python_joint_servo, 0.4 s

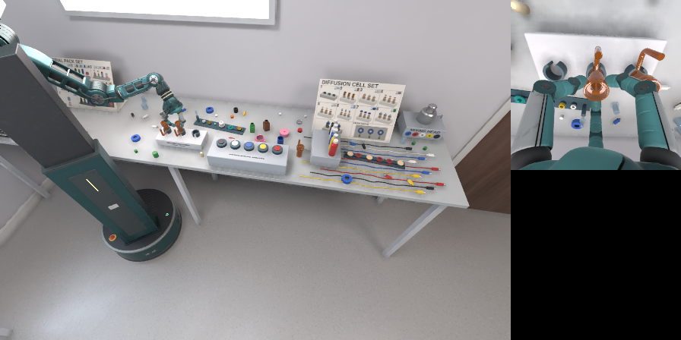R joints 99 32 69 -33 -78 -124, -59 -496 123, 0 1 -100, 91 42 1, 33, tips 0 -24 151, 22 13 151, -21 12 152. Torso joints 837. Base. Camera -1160 -436 986, 56 -25 -79, -45 -89 -3
arm.servo_j([1.732, 0.558, 1.199, -0.574, -1.366, -2.159])
arm.gripper.move(0.033)
arm.move_thumb(0.000, -0.024, 0.151)
arm.move_index(0.022, 0.013, 0.151)
arm.move_middle(-0.021, 0.012, 0.152)
torso.move(0.837)
base.move(0.000, 0.000, 0.000)

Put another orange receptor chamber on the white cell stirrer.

arm.servo_j([1.732, 0.556, 1.163, -0.579, -1.333, -2.138])
arm.gripper.move(0.018)
arm.move_thumb(0.000, -0.008, 0.144)
arm.move_index(-0.001, 0.000, 0.139)
arm.move_middle(0.002, 0.001, 0.140)
